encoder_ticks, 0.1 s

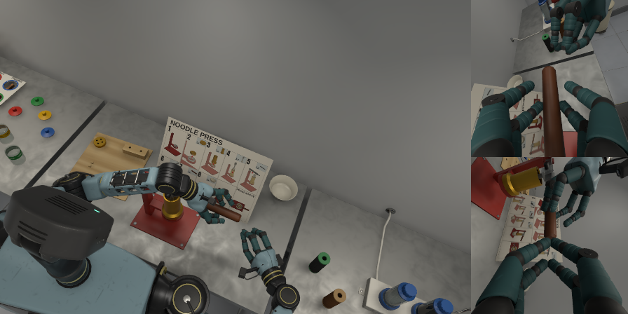R joints 104 147 -123 131 150 -44 -83, 329 -358 281, 80 57 -19, 26 -5 96, 0, tips 19 -4 131, 19 8 131, -19 4 130, -19 -10 130. L joints 57 -7 -64 93 54 -69 60, 379 -259 291, 9 -73 -68, -90 23 -37, 43, tips 19 30 131, 19 -30 131, -19 -16 132, -19 23 135. Torso joints 790. Base. Camera -96 -274 1281, 57 1 -82, 21 -97 13
3229,3717,649,3541,3749,1543,1100,0,19,-4,131,19,8,131,-19,4,130,-19,-10,130,2693,1971,1315,3105,2659,1259,2734,43,19,30,131,19,-30,131,-19,-16,132,-19,23,135,790,0,0,2048

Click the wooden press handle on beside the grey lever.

3228,3716,644,3538,3756,1542,1087,0,19,-2,130,19,4,129,-19,2,129,-19,-7,129,2686,1974,1310,3111,2656,1265,2732,43,19,30,131,19,-30,131,-19,-8,129,-19,14,133,790,0,0,2048
